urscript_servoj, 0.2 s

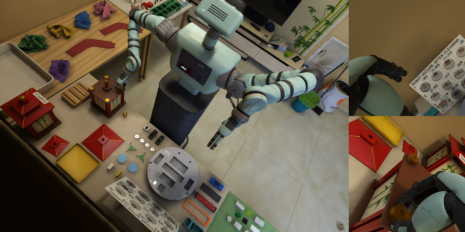R joints -29 69 -25 134 15 -61 92, 220 -349 192, 0 1 -100, 98 -19 0, 17, tips 12 23 104, 20 54 105, 5 52 105. L joints 12 138 10 121 135 -61 57, 363 292 641, 1 0 -100, -100 -1 -1, 81, tips 13 10 103, 18 -89 104, 3 -90 105. Torso joints 438. Base. Camera 816 234 1320, -51 -15 -85, -59 77 22
servoj([-0.5085, 1.2015, -0.4364, 2.3371, 0.2659, -1.0730, 1.6054]) # right
rq_move(201) # right
set_thumb([0.012, 0.023, 0.104]) # right
set_index([0.020, 0.054, 0.105]) # right
set_middle([0.005, 0.052, 0.105]) # right
servoj([0.2019, 2.4093, 0.1748, 2.1179, 2.3571, -1.0617, 0.9957]) # left
rq_move(0) # left
set_thumb([0.013, 0.010, 0.103]) # left
set_index([0.018, -0.089, 0.104]) # left
set_middle([0.003, -0.090, 0.105]) # left
set_torso([0.438])
set_base([0.000, 0.000, 0.0000])

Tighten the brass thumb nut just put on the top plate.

servoj([-0.5106, 1.0127, -0.3942, 2.3621, 0.3158, -1.3797, 1.7569]) # right
rq_move(248) # right
set_thumb([0.015, 0.036, 0.100]) # right
set_index([0.019, 0.047, 0.103]) # right
set_middle([0.005, 0.047, 0.103]) # right
servoj([0.1998, 2.4094, 0.1743, 2.1200, 2.3532, -1.0580, 0.9970]) # left
set_torso([0.439])
set_base([0.000, 0.000, 0.0002])
